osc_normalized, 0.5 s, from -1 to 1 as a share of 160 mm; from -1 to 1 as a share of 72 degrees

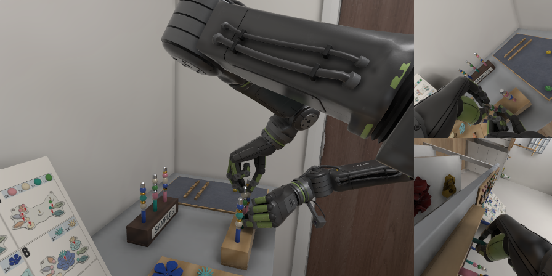R 482 248 70, 46 81 -37, -87 50 0, 0, tips 16 36 124, 17 56 126, 7 45 63, -10 43 56, -22 42 51. L 485 249 155, -1 1 -100, -57 -82 0, 3, tips 16 -36 124, 23 -53 125, 6 -55 125, -10 -42 57, -22 -41 52. Base. Camera -65 479 404, 95 -22 -21, -22 -97 3

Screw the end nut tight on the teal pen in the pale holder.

[-0.002, 0.002, 0.000, 0.000, 0.000, 0.000, 1.00, 0.000, 0.000, 0.000, 0.000, 0.000, 0.000, 0.000, 0.000, 0.000, 0.000, 0.000, 0.000, 0.000, 0.000, 0.000, -0.014, 0.008, -0.008, -0.007, 0.010, -0.773, 1.00, 0.000, 0.000, 0.000, 0.000, 0.000, 0.000, -0.002, 0.008, -0.003, 0.002, -0.006, -0.006, 0.000, 0.000, 0.000, 0.000, 0.000, 0.000]
